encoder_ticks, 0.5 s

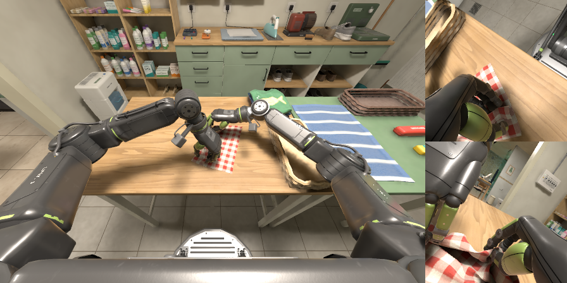R joints 59 28 -62 76 117 -51 -54, 529 11 34, -4 51 -86, 21 84 50, 0, tips 16 49 121, 29 52 125, 4 55 125, -13 48 122, -28 50 109. L joints 73 25 -73 104 85 -87 -28, 397 34 35, 8 31 -95, 22 92 32, 26, tips 15 -26 124, 21 -67 125, 4 -67 125, -12 -65 121, -28 -67 109. Torso joints 315. Base. Head 0 50. Camera 100 0 479, 64 0 -77, 0 -100 0
2722,2369,1347,2915,3376,1465,1431,0,16,49,121,29,52,125,4,55,125,-13,48,122,-28,50,109,2879,2337,1222,3237,3017,1062,1734,26,15,-26,124,21,-67,125,4,-67,125,-12,-65,121,-28,-67,109,315,0,0,2048,2047,2616

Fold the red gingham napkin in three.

2722,2369,1347,2915,3376,1465,1431,0,19,71,109,20,36,117,4,45,121,-13,48,122,-28,50,109,2876,2340,1228,3238,3022,1069,1731,45,15,-16,124,21,-78,125,4,-78,125,-12,-78,121,-28,-80,109,315,0,0,2048,2047,2616
